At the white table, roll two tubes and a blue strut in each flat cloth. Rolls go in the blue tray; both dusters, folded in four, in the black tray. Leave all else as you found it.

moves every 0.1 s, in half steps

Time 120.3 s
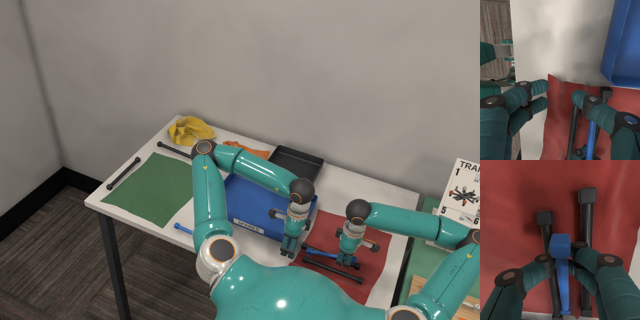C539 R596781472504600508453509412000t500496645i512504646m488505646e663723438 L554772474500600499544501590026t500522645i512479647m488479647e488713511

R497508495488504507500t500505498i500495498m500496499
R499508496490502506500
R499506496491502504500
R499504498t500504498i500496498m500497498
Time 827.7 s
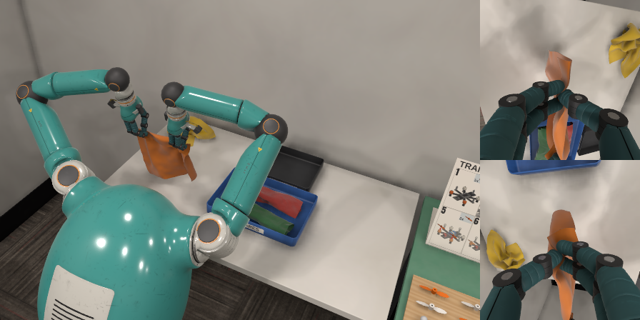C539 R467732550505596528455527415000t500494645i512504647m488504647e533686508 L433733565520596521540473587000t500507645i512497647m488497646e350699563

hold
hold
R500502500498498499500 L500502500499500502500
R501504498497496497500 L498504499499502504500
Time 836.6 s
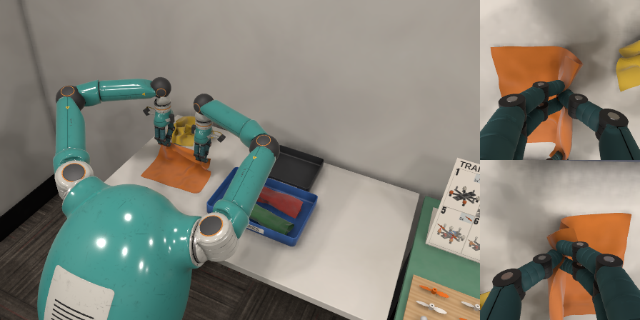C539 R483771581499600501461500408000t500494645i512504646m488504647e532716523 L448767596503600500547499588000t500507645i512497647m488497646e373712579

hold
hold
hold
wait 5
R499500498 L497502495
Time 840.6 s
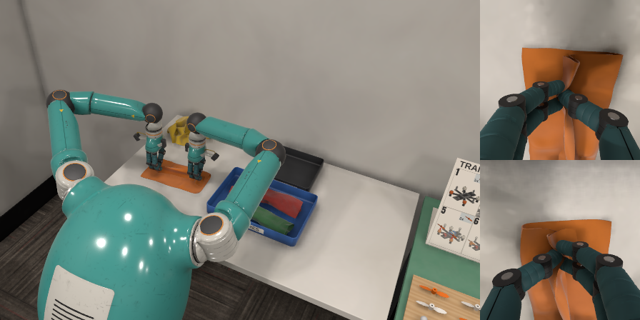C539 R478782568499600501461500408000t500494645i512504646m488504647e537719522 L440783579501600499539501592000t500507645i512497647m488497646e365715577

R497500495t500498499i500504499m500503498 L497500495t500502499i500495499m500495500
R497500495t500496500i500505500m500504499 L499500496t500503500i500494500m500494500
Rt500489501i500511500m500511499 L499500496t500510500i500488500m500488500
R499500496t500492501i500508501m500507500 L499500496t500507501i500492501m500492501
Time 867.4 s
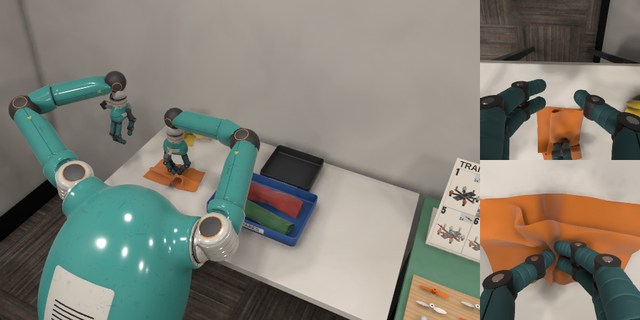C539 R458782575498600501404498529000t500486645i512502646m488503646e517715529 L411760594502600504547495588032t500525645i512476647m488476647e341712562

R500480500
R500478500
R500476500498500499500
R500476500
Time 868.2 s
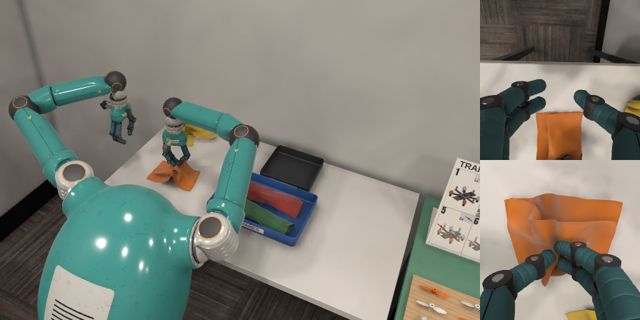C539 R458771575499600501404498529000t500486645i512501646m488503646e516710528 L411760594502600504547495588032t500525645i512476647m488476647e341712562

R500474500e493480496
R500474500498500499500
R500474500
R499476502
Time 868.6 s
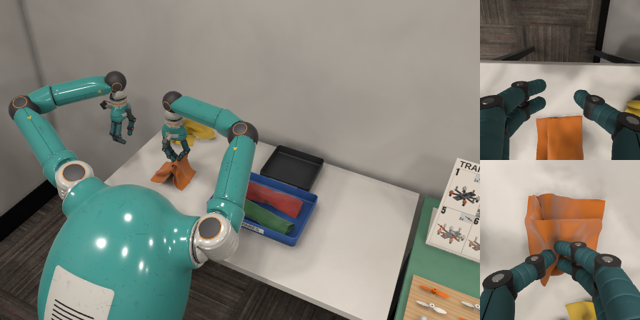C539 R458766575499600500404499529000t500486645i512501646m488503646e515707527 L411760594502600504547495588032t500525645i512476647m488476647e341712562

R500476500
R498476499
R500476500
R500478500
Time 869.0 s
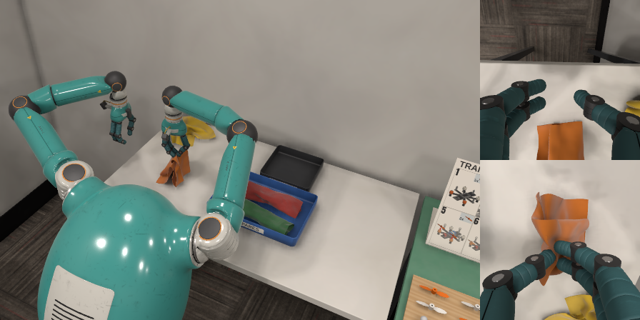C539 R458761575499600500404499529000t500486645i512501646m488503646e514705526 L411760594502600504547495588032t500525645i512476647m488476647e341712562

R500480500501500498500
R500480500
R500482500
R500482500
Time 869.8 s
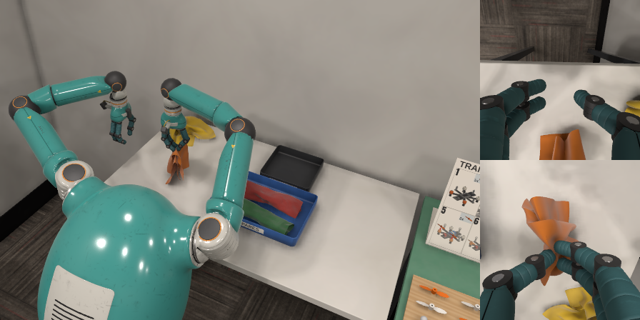C539 R458755575500600500404500529000t500486645i512501646m488503646e513702525 L411760594502600504547495588032t500525645i512476647m488476647e341712562

hold
hold
hold
hold
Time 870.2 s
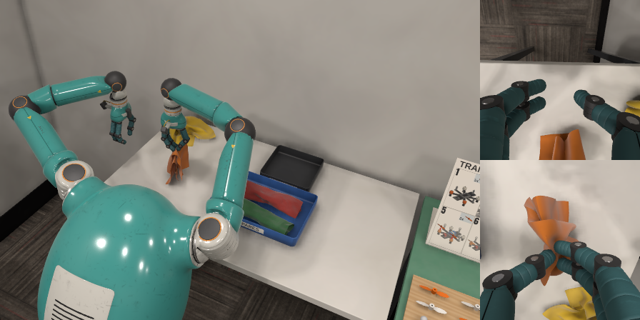C539 R458755575500600500404500529000t500486645i512501646m488503646e513702525 L411760594502600504547495588032t500525645i512476647m488476647e341712562

hold
hold
hold
hold
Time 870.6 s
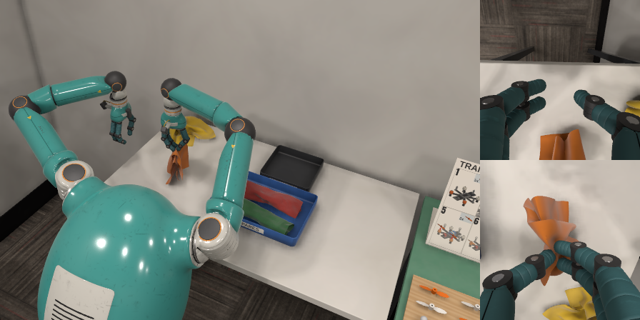C539 R458755575500600500404500529000t500486645i512501646m488503646e513702525 L411760594502600504547495588032t500525645i512476647m488476647e341712562

hold
hold
hold
hold
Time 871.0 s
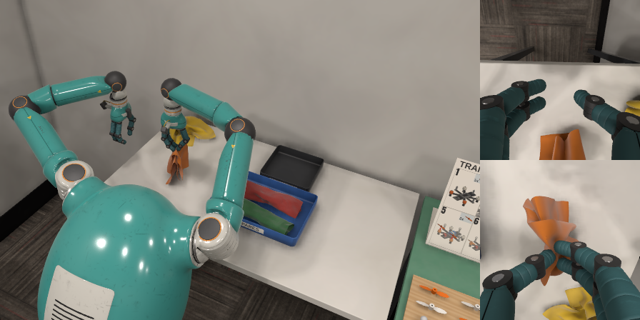C539 R458755575500600500404500529000t500486645i512501646m488503646e513702525 L411760594502600504547495588032t500525645i512476647m488476647e341712562

hold
R502494501502506501500 L500500500499500496500t500498500i500502500m500502500
R504486501502510501500 L502500501496500493500t500497499m500503499
R504482499502512499500 L502498501494500492500t500498500m500502500
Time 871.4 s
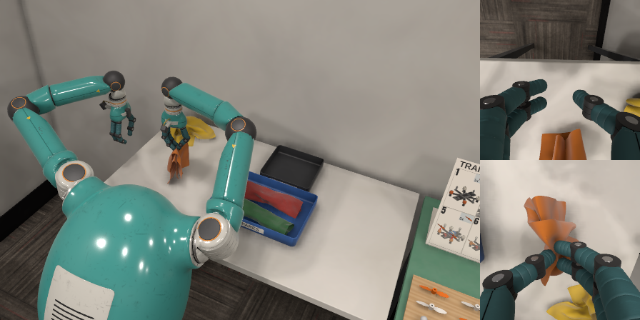C539 R458753575500600501406500533000t500486645i512501646m488503646e513701525 L411760594505600502547495588028t500523645i512478647m488478646e340712561

R502482499502514499500 L504498501494500490500t500497499i500503499m500503499
R502482499502516499500e498482491 L504498501494500490500t500500501i500501500m500500501
R505480497502518501500e501480490 L504498501493498490500
R507478498502518501500 L504498501493498488500i500499500m500499500
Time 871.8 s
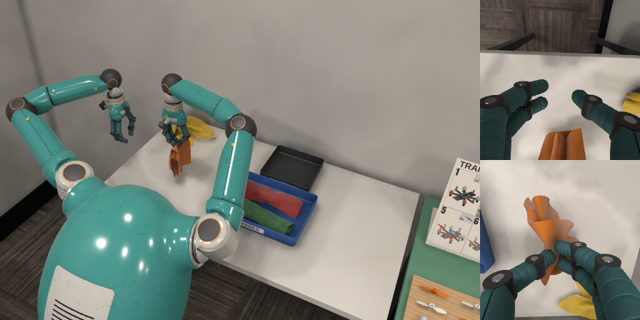C539 R459749575500600502411499545000t500486645i512501646m488503646e513698523 L412760594513599498546496589027t500523646i512479646m488478647e339713560

R507478498502520499500 L506500502494500486500i500499500
R504478499502520499500 L506500500491500487500
R504480499502520499500 L506498500491500487500
R507480498504522499500 L508498500492500485500
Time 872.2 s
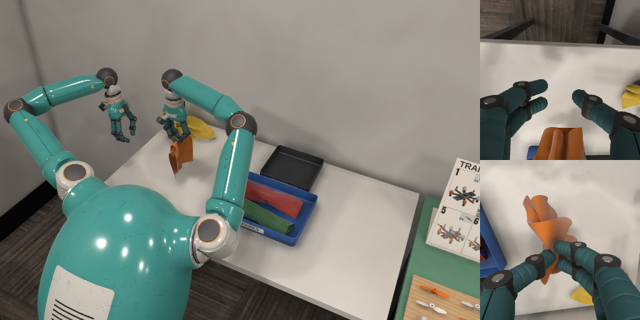C539 R460745575501600504417499556000t500486645i512501646m488503646e513695522 L413759594521597492546497589028t500523646i512478646m488478646e338713559

R507480498504524499500 L508498500492500485500
R507482498502524499500 L508500500490500485500
R507484498502524499500 L511500499490500485500
R509486498504524501500 L511500499490498483500
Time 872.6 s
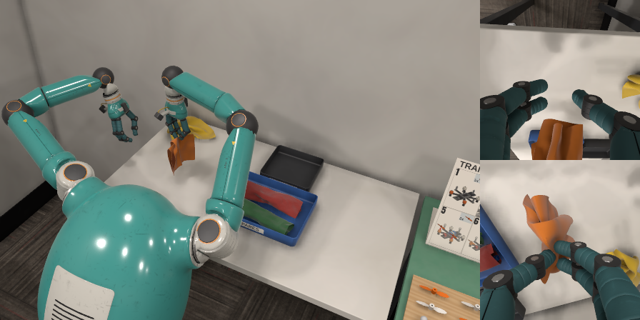C539 R462740574503600506430498571000t500486645i512501646m488503646e513692520 L416759594534593485545498589028t500523646i512478646m488478646e337714558

R509486496504524501500e508482486 L511498499490498483500
R507488496504526501500 L511500499490500483500
R505488497504526501500 L513500499490500483500
R507490498505526504500 L513500499490500483500
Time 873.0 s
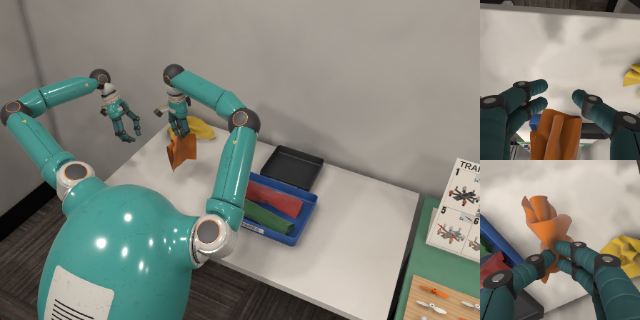C539 R463738574503600509445494583000t500486645i512501646m488503646e515689518 L419759594545586479544499590028t500523646i512478646m488478646e335715558

R509488496505526504500 L513500499490500483500
R509488496504526501500 L513500498490500483500
R507488498504526501500 L515502498490500483500
R507490498504526501500e511502497 L515502498490500483500
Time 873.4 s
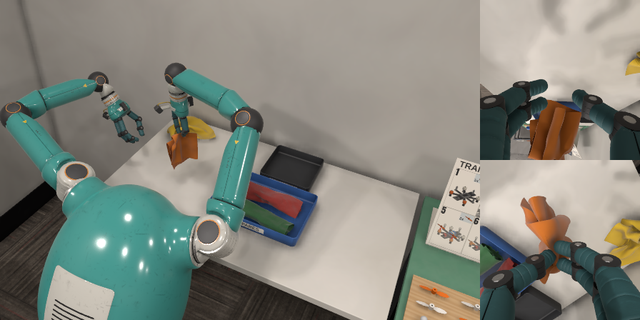C539 R465735573504599512462490592000t500487645i512501646m488503646e516687516 L422759593556578473544500590028t500523646i512478646m488478646e335716557

R509492496504526501500e513504498 L517502499492500483500
R509492496503524503500 L518500497493500481500
R507490498506524502500 L518500497491500481500
R505492497506524502500 L518502497492500483500
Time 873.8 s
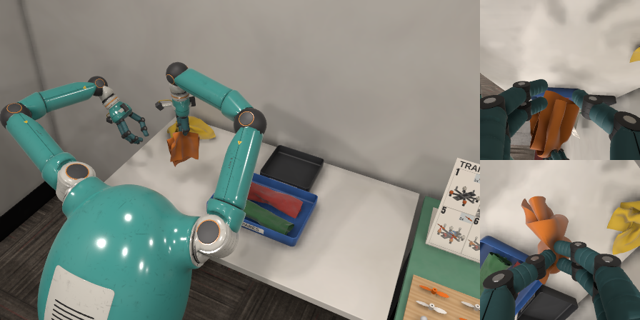C539 R467733572505599514480487597000t500487645i512501646m488503646e519687515 L426759592566568468544500590028t500523646i512478646m488478646e335717557

R507494496504526501500e507498496 L520502495492500483500
R509494496503524503500e510506503 L520502495492500483500
R507496498503522503500e508504500 L520502497492500483500
R507496498504522501500 L518502497492500485500
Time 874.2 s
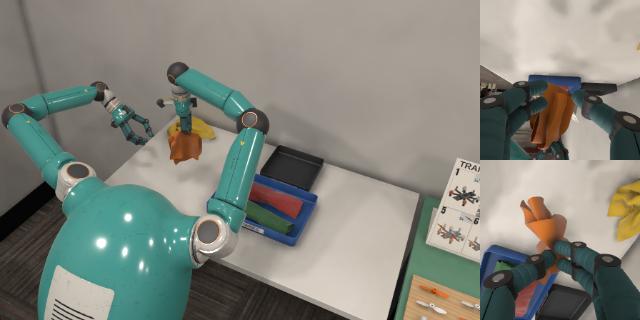C539 R468732572506599516498484599000t500487645i512501646m488503646e521687514 L431759591573558464544500590028t500523646i512478646m488478646e335718558

R507496496504522501500 L518500495492500485500
R505496495504520501500 L518500495494500486500
R505496497504520501500 L518502495494500486500
R504498499504518501500 L518502497494500486500
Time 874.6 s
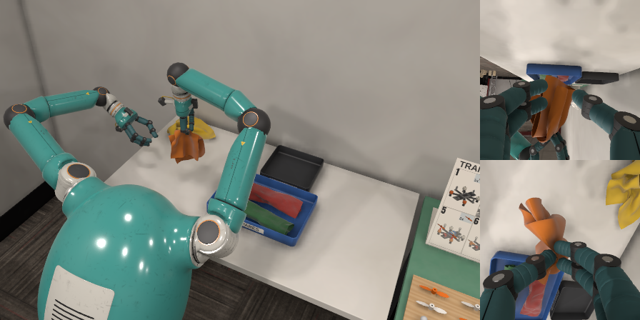C539 R470732571508598518513481597000t500487645i512501646m488503646e521685513 L435759590579548461544500590028t500523646i512478646m488478646e336719560

R505498497501518502500 L518502497495500488500
R505498497501516502500 L516502496494500490500
R505498497502514501500e506504502 L516500496494500490500
R504500499502514501500 L513500498496500491500
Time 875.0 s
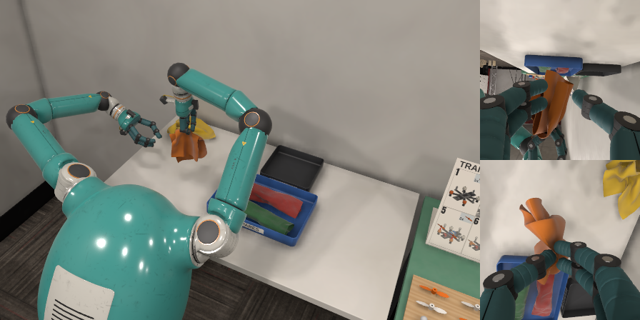C539 R471731570508598518524480595000t500487645i512501646m488503646e522685512 L438759589582540460544500590028t500523646i512478646m488478646e337720561

R504500499502512501500e505508504 L511502497496500491500
L507502498
R501500498500502500500
L500498500
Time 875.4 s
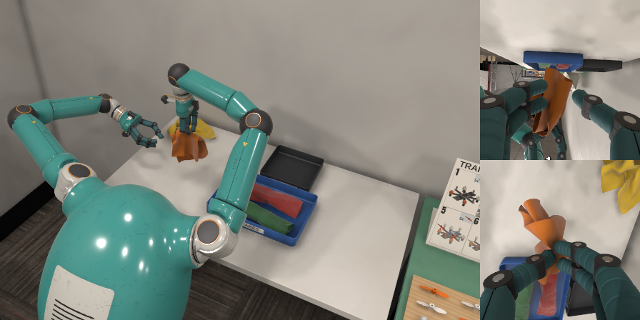C539 R471731570509598519529479594000t500487645i512501646m488503646e523686513 L439759589583537459544500590028t500523646i512478646m488478646e338721562

R500500500
hold
hold
hold
hold
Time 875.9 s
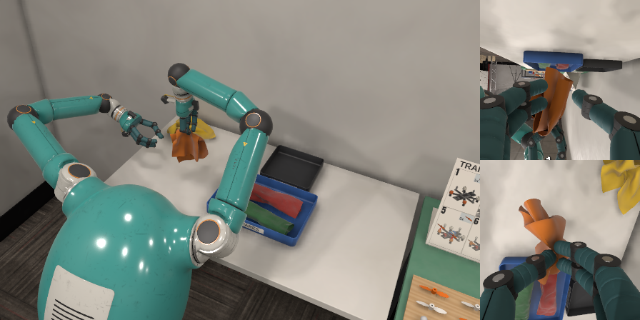C539 R471731570509598519529479594000t500487645i512501646m488503646e523686513 L439759589583537459544500590028t500523646i512478646m488478646e338721562

hold
hold
hold
hold
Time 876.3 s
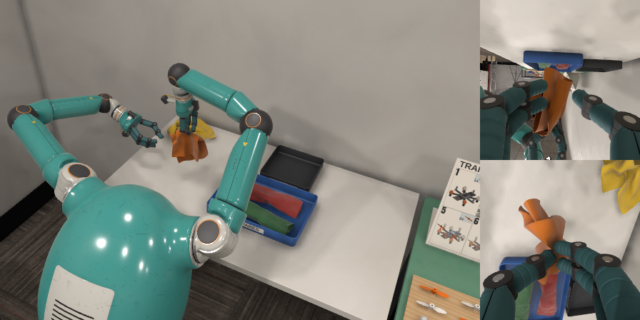C539 R471731570509598519529479594000t500487645i512501646m488503646e523686513 L439759589583537459544500590028t500523646i512478646m488478646e338721562

hold
hold
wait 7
R500500500502504501500 L503500497500496500500
R500500500501510502500 L506500493500492500500
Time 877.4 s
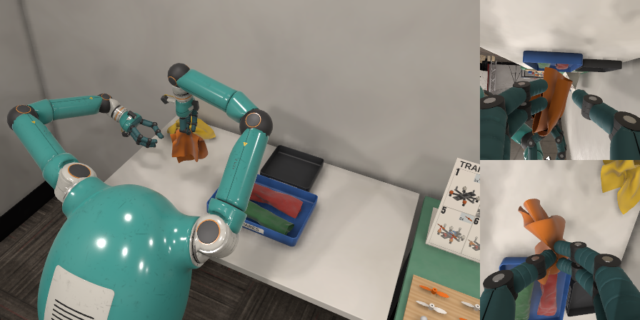C539 R471731570509598519530479593000t500487645i512501646m488503646e523686513 L440759589584537460543500590028t500523646i512478646m488478646e337721561

R500500500501512502500 L507500491500488500500
R500500500501514502500 L507502491500488500500
R500500500501514502500 L507502490499486502500
R500500500501516502500 L510502488499484502500
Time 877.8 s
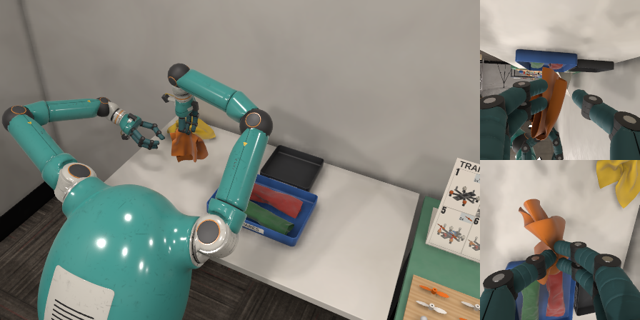C539 R471731570509598519539479590000t500487645i512501646m488503646e523686513 L441759587587538468534500594028t500523646i512478646m488478646e335720558

R500500500501518502500 L510500486502484501500
R500500500501518504500 L510502486502484501500
R500500500503520505500 L512502487499482502500
R500500500503520505500 L512502487499482502500
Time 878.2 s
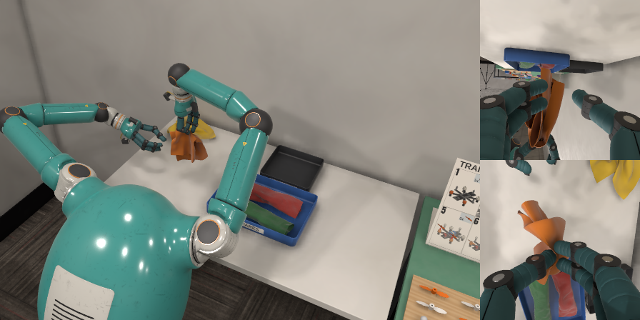C539 R471731570509598519552479583000t500487645i512501646m488502646e523685512 L444760584590539479522500597028t500523646i512478646m488478646e332718555

R500500500501520502500 L512500487499482502500
R500500500501520502500 L510500486500482500500
R500500500501520502500 L510502486502482501500
R500500500503518505500 L510502488501482502500
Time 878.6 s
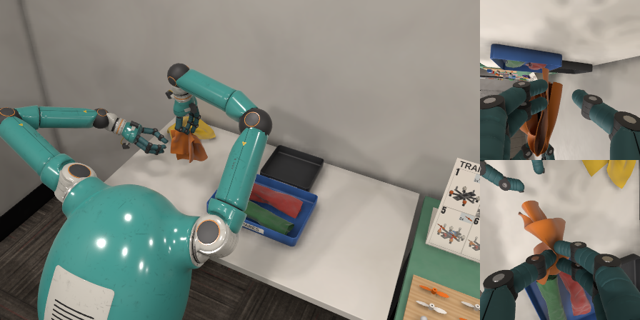C539 R471731570509598519564480574000t500487645i512501646m488502646e522685512 L446760582592539492509500600028t500523646i512478646m488478646e329717551

R500500500503518505500e505508504 L512502489499482502500
R500500500501516502500 L510502488499484502500
R500500500501516502500 L510502488499484502500
R500498500501514502500 L507502490500486500500
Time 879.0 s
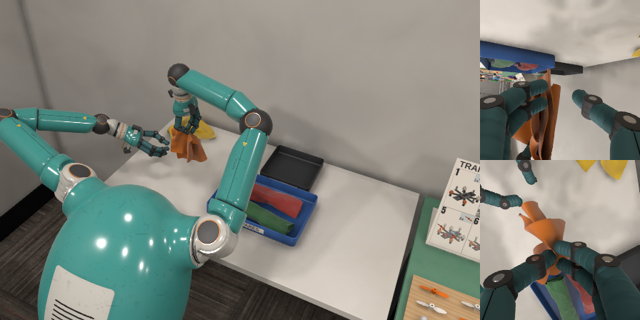C539 R471731571509598519573480565000t500487645i512501646m488502646e523686513 L448760580591541503496500600028t500523646i512478646m488478646e328716549

R500500500501512502500 L507502491500488500500
R500500500501510502500 L506500493500490500500
hold
R500500500500502500500 L503500497
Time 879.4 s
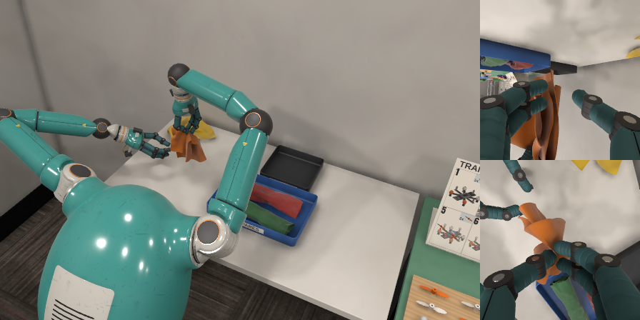C539 R471731570509598519578481560000t500487645i512501646m488502646e523686512 L449760578591540510490500599028t500523646i512478646m488478646e328716549

L500500500
L500500500
hold
hold
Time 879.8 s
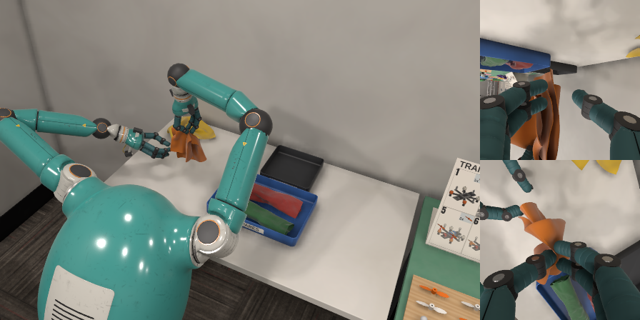C539 R471731571509598519578481560000t500487645i512501646m488502646e523686512 L449760578591540510490500599028t500523646i512478646m488478646e328716549

hold
hold
hold
hold
L502506499
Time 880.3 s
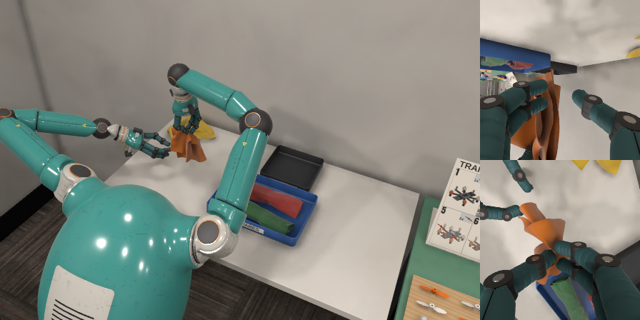C539 R471731571509598519578481560000t500487645i512501646m488502646e523686512 L449760578591540510490500599028t500523646i512478646m488478646e328716549

L505510497
L505512495
L505514495
L507516496
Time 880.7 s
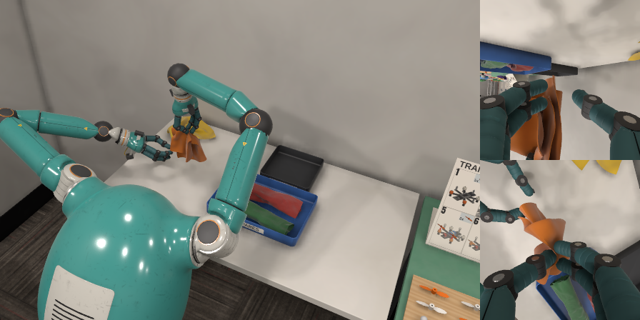C539 R471731570509598519578481560000t500487645i512501646m488502646e523686512 L451763577591540510490500599028t500523646i512478646m488478646e329717550

L507516496
L505514495
L505512495
hold
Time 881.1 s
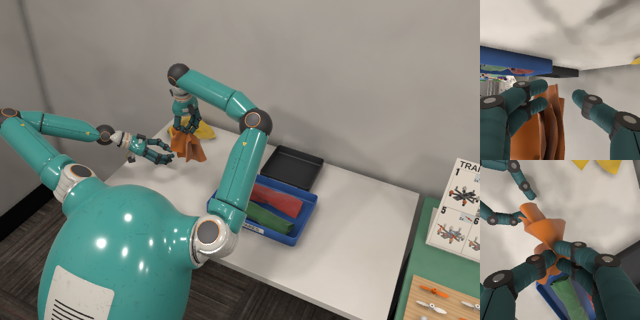C539 R471731570509598519578481560000t500487645i512501646m488502646e523686512 L452766576591540509490500599028t500523646i512478646m488478646e330718553

hold
hold
hold
hold
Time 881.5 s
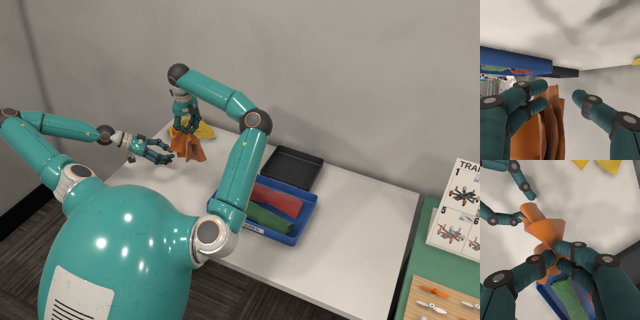C539 R471731570509598519578481560000t500487645i512501646m488502646e523686512 L452766576591540509490500599028t500523646i512478646m488478646e330718553

hold
L502502499i500501500m500501500
L507506498
L509508496
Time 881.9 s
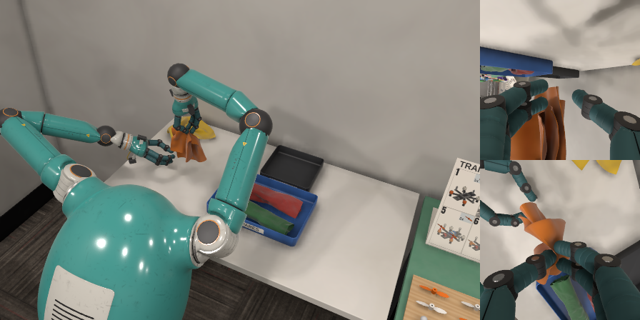C539 R471731570509598519578481560000t500487645i512501646m488502646e523686512 L453767576591540509490500599027t500523646i512479646m488479646e330719553

L512506495t500499499i500499500m500499500
L514506496t500495499i500502500m500502500
L516504496t500499499i500501500m500501500
L515502498t500497500i500502500m500502500
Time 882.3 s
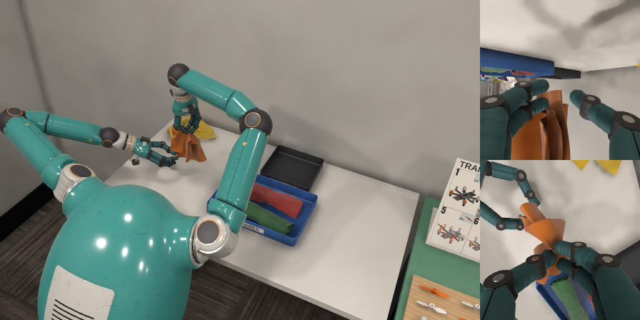C539 R471731571509598519578481560000t500487645i512501646m488502646e523686512 L456768575591540509491500600023t500520645i512480646m488480646e332720556

L517502499t500501500e512506516
L516502501e512504516
L518500501500498500500e512506516
L515500504e513508514
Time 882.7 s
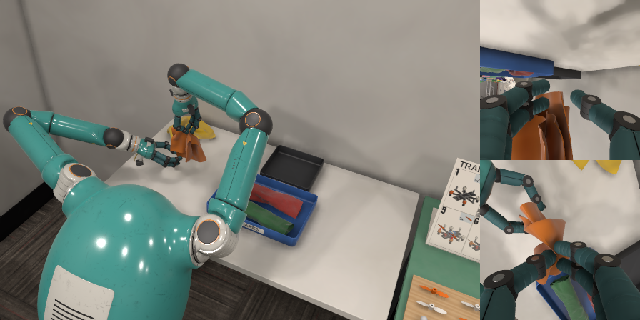C539 R471732571509598519578481560000t500487645i512501646m488502646e523685512 L460768575591541509490500599023t500521645i512480646m488480646e335721559

L515498504e509512513
L513498506e509508511
L512502503
hold
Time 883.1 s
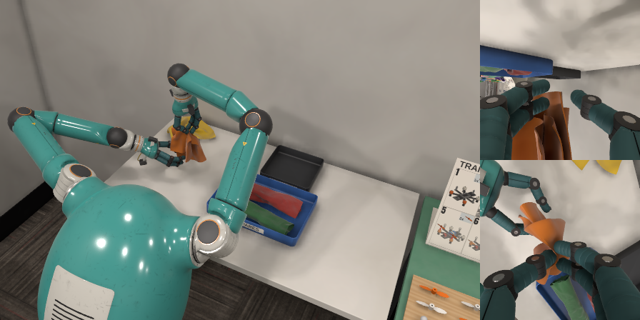C539 R471731571509598519578481560000t500487645i512501646m488502646e523685512 L462768576591541510490500599023t500521645i512480646m488480646e337723562

L502500501
hold
hold
hold
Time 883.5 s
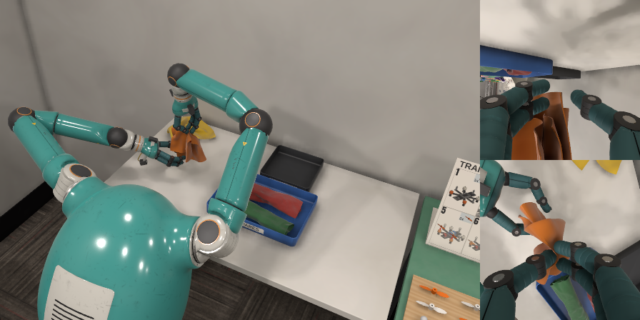C539 R471731571509598519578481560000t500487645i512501646m488502646e523685512 L462768576591541510489500599023t500521645i512480646m488480646e337723562

Lt500497500i500503500m500503500
Lt500496500i500504500m500504500
Li500504500m500504500
Lt500496500i500504500m500504500
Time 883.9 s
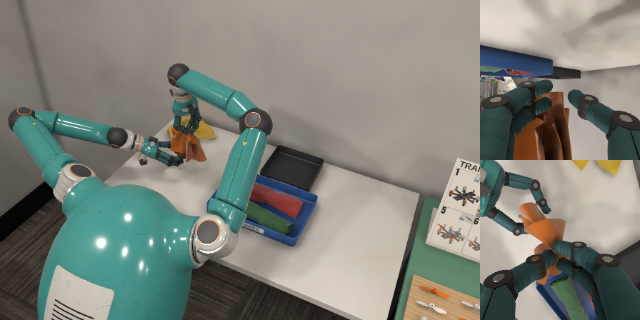C539 R471731571509598519578481560000t500487645i512501646m488502646e523685512 L462768576591541510489500599017t500518645i512484646m488484646e337723562

Lt500496500i500504500m500504500
Lt500496500i500504500m500504500
Lt500496500i500504500m500504500
Lt500496500i500504500m500504500
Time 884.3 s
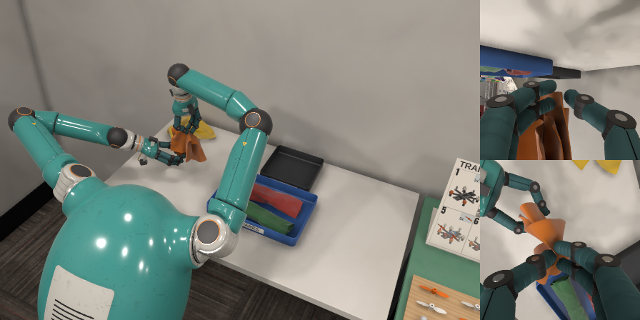C539 R471731571509598519578481560000t500487645i512501646m488502646e523685512 L462768576591541510489500599008t500513645i512488646m488488646e337723562

Lt500496500i500504500m500504500
Lt500496500i500504500m500504500
Lt500496500i500505500m500504500
Lt500496500i500505500m500504500
